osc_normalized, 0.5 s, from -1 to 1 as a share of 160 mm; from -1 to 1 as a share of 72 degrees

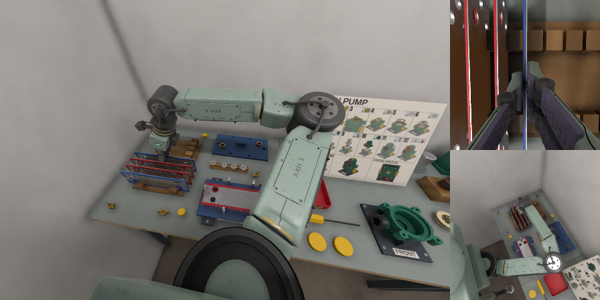R 558 308 82, 0 34 -94, 100 0 0, 3. Base. Camera 234 13 518, 66 11 -74, 16 -99 0

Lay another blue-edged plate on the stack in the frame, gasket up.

[-0.001, -0.016, 0.443, -0.001, 0.013, 0.000, 1.00, 0.000, 0.000, 0.000]
